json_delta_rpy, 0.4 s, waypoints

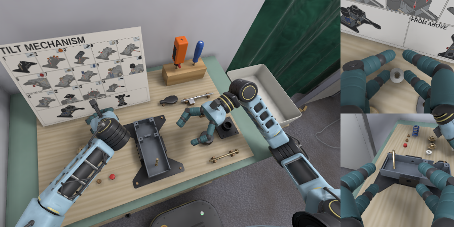R 430 -5 150, -23 87 -43, 97 26 0, 59, tips 19 -38 131, 19 37 131, -19 38 131, -19 -38 131. L 608 261 65, 67 19 -72, 28 -96 1, 9, tips 19 15 130, 19 -10 129, -19 -18 131, -19 17 131. Base. Camera 253 182 692, 42 -25 -87, -33 -94 11

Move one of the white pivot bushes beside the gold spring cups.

{"right": {"position": {"x": 0.1, "y": 0.1, "z": -0.5}, "rotation": {"roll": 0.0, "pitch": 0.0, "yaw": -0.1}, "thumb": {"thumb_x": 0.0, "thumb_y": -0.1, "thumb_z": 0.0}, "index": {"index_x": 0.0, "index_y": 0.2, "index_z": -0.1}, "middle": {"middle_x": 0.0, "middle_y": 0.3, "middle_z": 0.0}, "ring": {"ring_x": 0.0, "ring_y": -0.5, "ring_z": -0.2}}, "left": {"position": {"x": -1.0, "y": 13.6, "z": -23.0}, "rotation": {"roll": 0.0, "pitch": -0.8, "yaw": 3.0}, "thumb": {"thumb_x": 0.0, "thumb_y": -0.1, "thumb_z": -0.1}, "index": {"index_x": 0.0, "index_y": -0.5, "index_z": -0.2}, "middle": {"middle_x": 0.0, "middle_y": 7.5, "middle_z": -2.1}, "ring": {"ring_x": 0.0, "ring_y": -7.3, "ring_z": -2.0}}, "base": {"forward": -0.1, "left": -0.1, "turn_left": 0.0}}
